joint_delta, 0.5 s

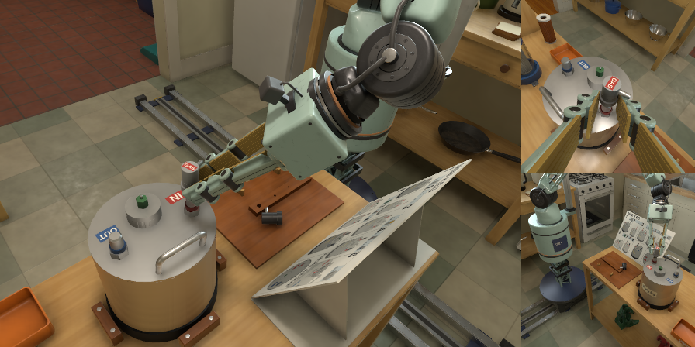R joints -32 40 103 -64 51 130, 839 227 279, 46 -53 -71, -75 -66 0, 30. Torso joints 148. Camera 1094 581 720, -54 -49 -69, -73 68 9

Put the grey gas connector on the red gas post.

R498504507481496519470
